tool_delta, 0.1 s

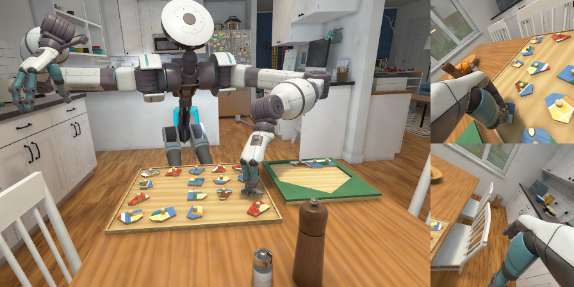R -530 95 781, 0 100 0, -29 0 -96, 119, tips 21 -14 152, 30 130 154, 6 130 155. L 101 370 705, 0 100 1, 37 -1 93, 0, tips 21 -42 153, 24 -71 155, 9 -55 92. Base. Camera 407, -1 31 95, 100 4 0

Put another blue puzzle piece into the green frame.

R500500500t500500500 L500501495500500500499t501492498i501508498m500501496 B500500500
